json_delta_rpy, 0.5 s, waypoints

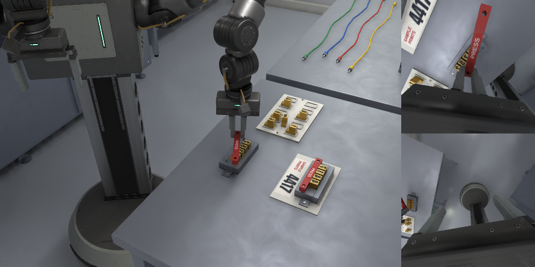R 456 17 318, 0 0 -100, 0 -100 0, 110. L 385 445 86, 1 0 -100, -18 -98 0, 15. Camera 1260 333 779, -79 1 -62, 5 100 -5

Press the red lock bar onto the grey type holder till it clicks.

{"right": {"position": {"x": 0.0, "y": 0.3, "z": 0.0}, "rotation": {"roll": 0.0, "pitch": 0.0, "yaw": 0.1}}, "left": {"position": {"x": -37.9, "y": 22.0, "z": -9.1}, "rotation": {"roll": 0.2, "pitch": 0.4, "yaw": -22.3}, "grip": 0.00}}
